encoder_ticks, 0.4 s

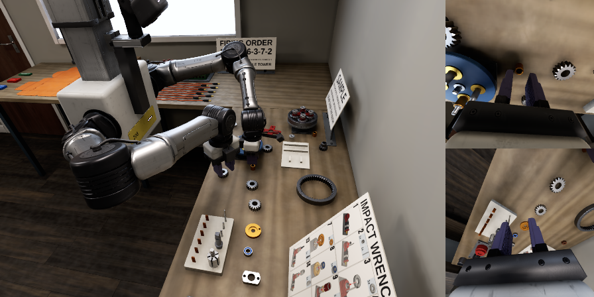R joints 117 43 -111 118 -74 79 -67, 447 -178 179, 0 0 -100, 68 73 0, 32. L joints 102 15 -115 96 100 -68 75, 509 20 58, 0 0 -100, 0 -100 0, 26. Torso joints 425. Base. Camera 623 -770 727, -22 76 -61, 97 22 -8
3374,2540,783,3393,1202,2947,1281,32,3210,2224,743,3136,3188,1277,2907,26,425,0,0,2048

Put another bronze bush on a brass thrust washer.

3374,2541,783,3393,1202,2947,1281,32,3195,2223,737,3136,3171,1289,2912,26,425,0,0,2048
